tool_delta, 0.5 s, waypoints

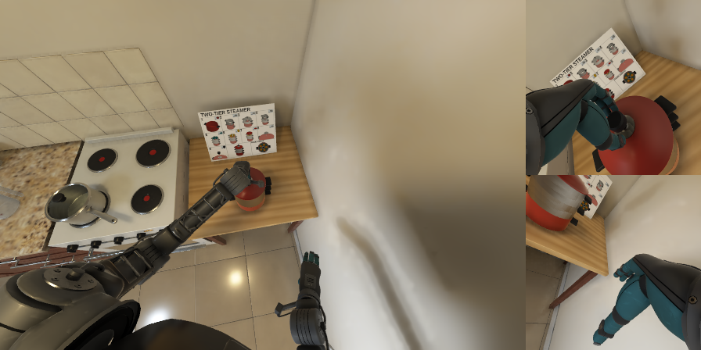R 165 762 -23, 20 98 8, 23 -13 96, 96, tips 15 -12 123, 21 106 124, 4 106 125, -13 107 122. L -74 696 338, 1 100 -1, 3 -1 -100, 43, tips 15 -18 124, 24 -75 125, 7 -76 125, -10 -40 66. Base. Head 25 63. Camera 1750, 0 89 45, 100 0 0

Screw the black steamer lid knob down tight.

R500500500i500500500r500500500 L502499499501499440501t500500500i500500500m500500500r500500500 B500500500
